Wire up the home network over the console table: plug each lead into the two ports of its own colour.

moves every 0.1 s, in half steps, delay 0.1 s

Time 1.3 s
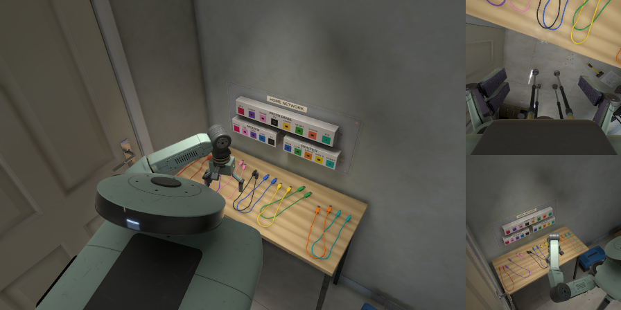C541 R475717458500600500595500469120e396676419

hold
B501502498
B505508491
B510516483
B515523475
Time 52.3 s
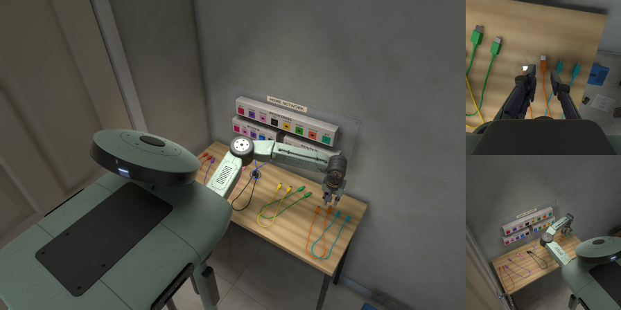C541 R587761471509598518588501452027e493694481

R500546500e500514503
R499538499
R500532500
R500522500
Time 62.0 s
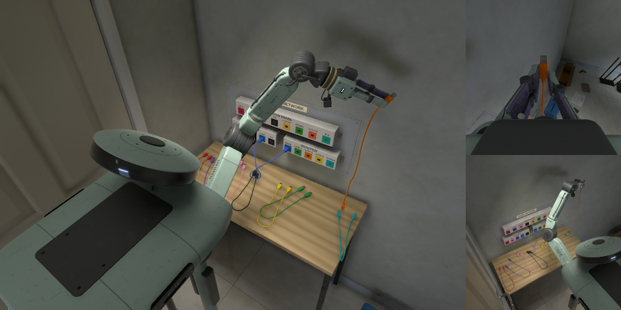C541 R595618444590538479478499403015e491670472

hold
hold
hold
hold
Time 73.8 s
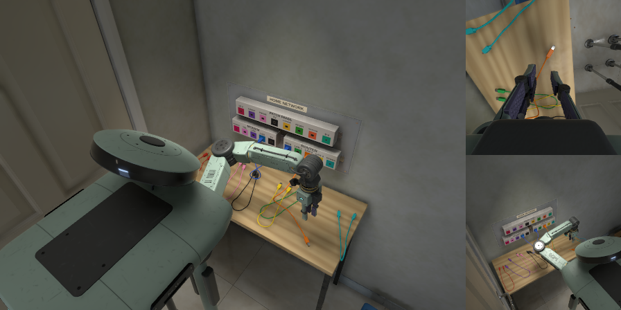C541 R555744439505600496417502445027e477702489

R501558489487560501500e501556504
R499542496490542498500
R499528499496526498500
R500512500499512499500
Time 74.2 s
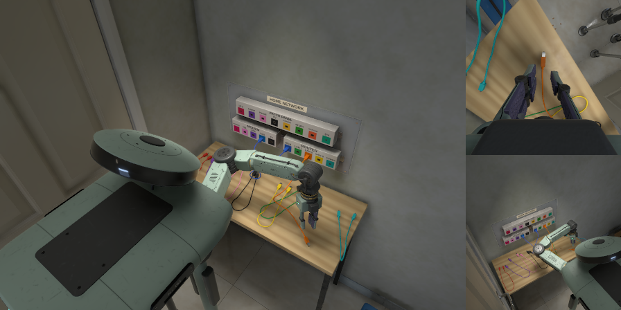C541 R555754438503599488403500476027e477712490

hold
hold
R500500500500500500500
R500502500
R500514500496500498500
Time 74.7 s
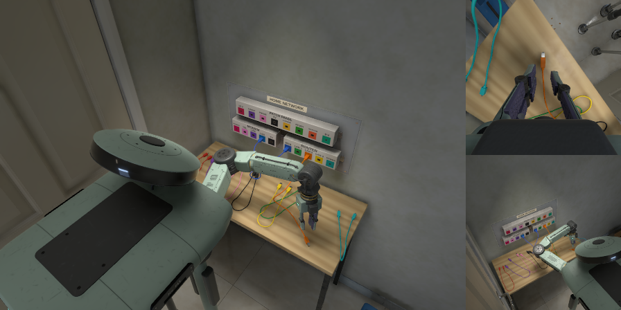C541 R555754438503599487403500477027e477712490

R500526500492502500497
R501544501487502498500
R501554501483502496496
R500554500486502496500e474548501
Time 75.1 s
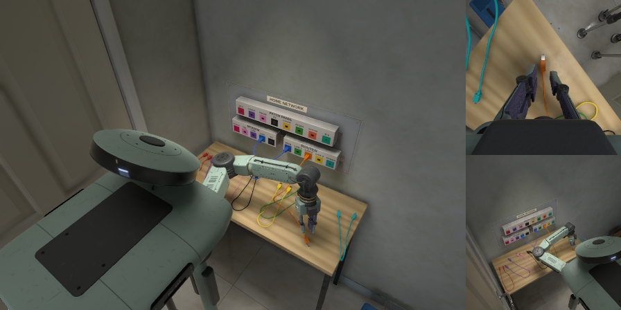C541 R555763438504597478402500479023e473722490

R500548500489502497500e479534500
R500540500
R499530501
R500520500
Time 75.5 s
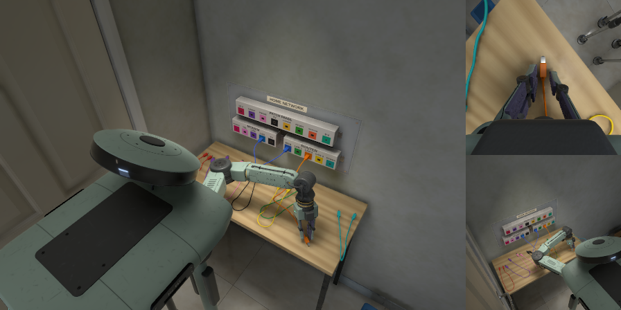C541 R555772438506596473402500480023e470728490

R500514500
R500508500
hold
hold
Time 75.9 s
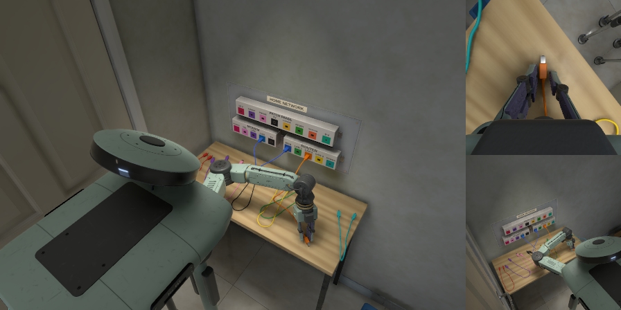C541 R555774438506596473402500480023e470729490

R500500500500500500477
hold
hold
hold
hold
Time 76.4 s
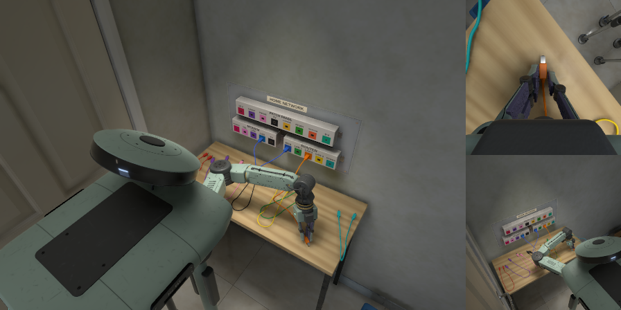C541 R555774438506596473402500480013e470729490

hold
hold
hold
hold
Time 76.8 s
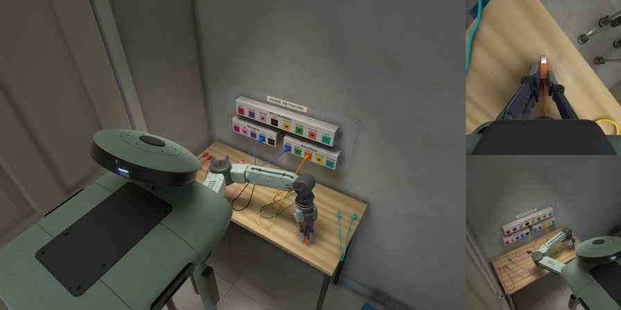C541 R555774438506596473402500480012e470729490

hold
R500492500
R500480500
R500464500500496500500
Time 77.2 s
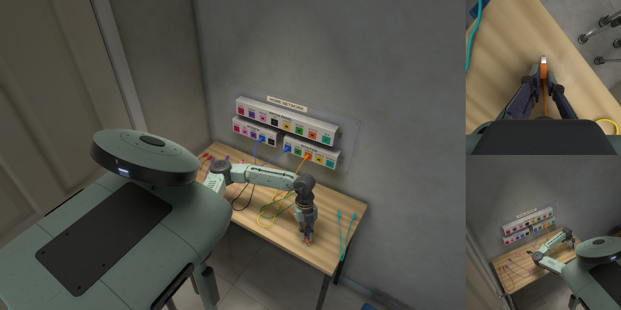C541 R555773438506596473402500480012e470728490

R500452503499492499500
R498440507496482496500
R498432513490468492500e467478508
R498428515485454489500
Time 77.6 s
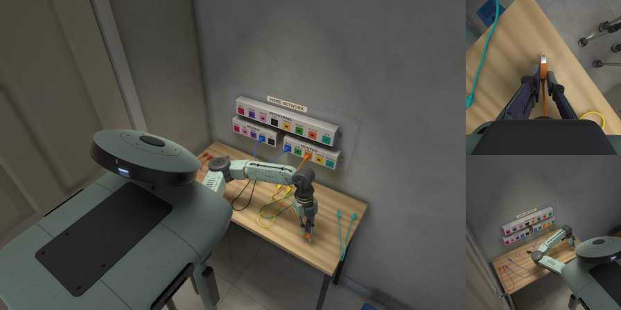C541 R555761439511595472405502470012e467723491

R499428520481444488500
R497428521477438486500
R497428524472438487500e432506502
R497432527467440487500e434510498
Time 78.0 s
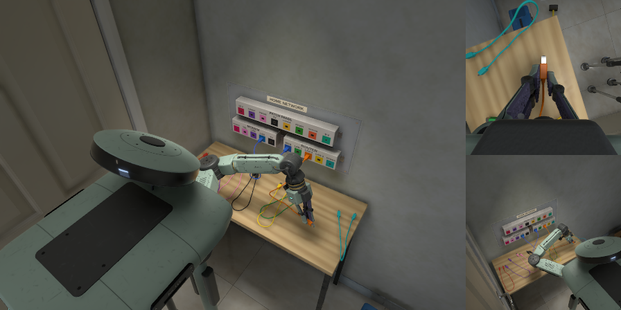C541 R555745443533589468426503433012e454723492

R495436531464442487500
R494442538460444488500
R492446545457448491500
R490448552454450490500
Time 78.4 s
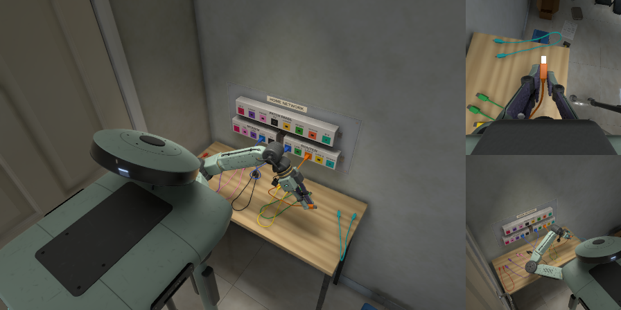C541 R553732451555575464461485409012e440729490

R488448556451452490500e443538481
R488450556447456489500e452538479
R489452553445460490500e460540479
R490452555442464490500e467540478
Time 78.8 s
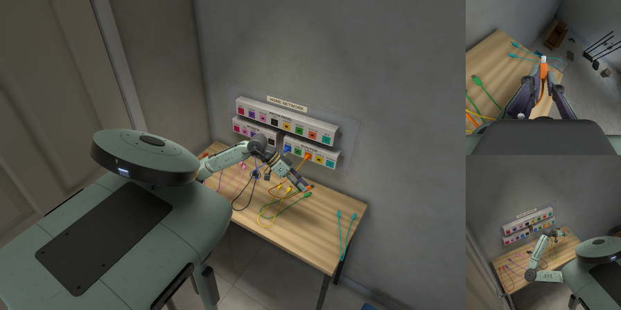C541 R551720462574556461490452413012e430737486

R490450558440466490500
R487448557438470491500
R487450555437474492500
R487450555433478491500
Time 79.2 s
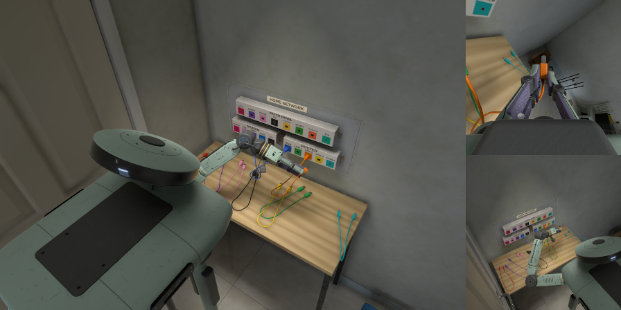C541 R548709475586532461504418443012e425745482

R488452556434482489500
R494458556441486491500e502524490
R501468555451492493500e509512498
R513484556463496495500e518508502
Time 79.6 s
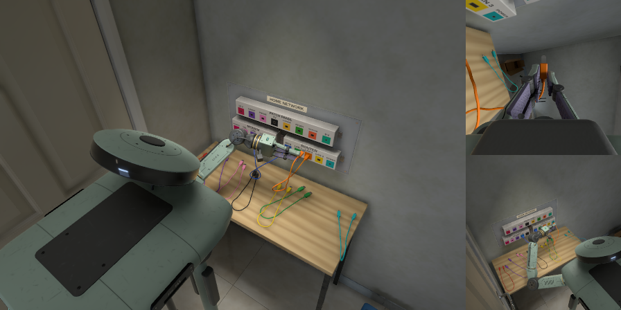C541 R547700487592508462503401486012e426750480

R525498558476496494500e528504507
R535510557489498497500
R540518553
R538520552
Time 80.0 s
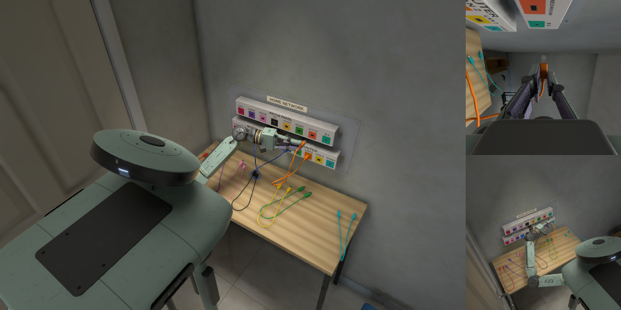C541 R552700499593500462501400502012e434750482

R533518543
R522512531
R513506518
R507502507
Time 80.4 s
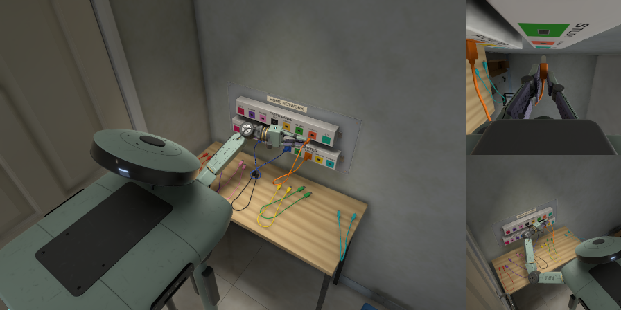C541 R558703507593500463501400501012e440749484

hold
R500500500
hold
hold
R502500509499500501500
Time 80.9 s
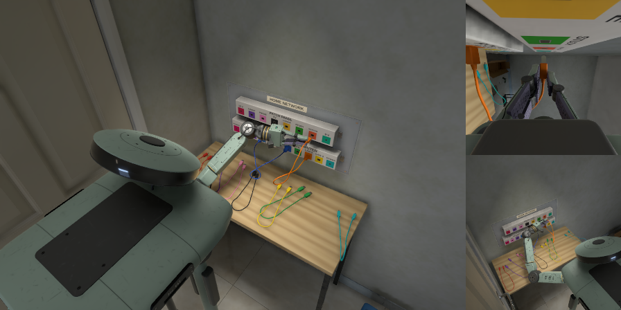C541 R559703508593500463501400501012e440749484

R506498516
R510498518e507484507
R512500513
R507500507
